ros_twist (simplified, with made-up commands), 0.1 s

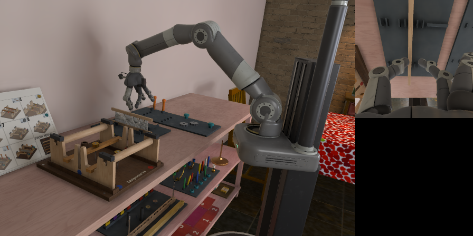R 661 -283 139, 0 -2 -100, -47 -88 2, 22, tips 0 -24 176, 30 121 161, 0 21 178, -30 125 157. Base. Camera 374 1137 543, 4 -95 -30, -99 -6 9

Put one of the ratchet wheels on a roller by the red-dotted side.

twist: {linear: {x: -0.004, y: -0.001, z: 0.006}, angular: {x: 0.00, y: 0.00, z: 0.00}}
gripper: {position: 0.022}
thumb: {thumb_x: 0.000, thumb_y: 0.000, thumb_z: 0.000}
index: {index_x: 0.000, index_y: 0.010, index_z: -0.009}
middle: {middle_x: 0.000, middle_y: 0.000, middle_z: 0.000}
ring: {ring_x: 0.000, ring_y: 0.000, ring_z: 0.000}
cmd_vel: {linear: {x: 0.000, y: 0.000}, angular: {z: 0.00}}
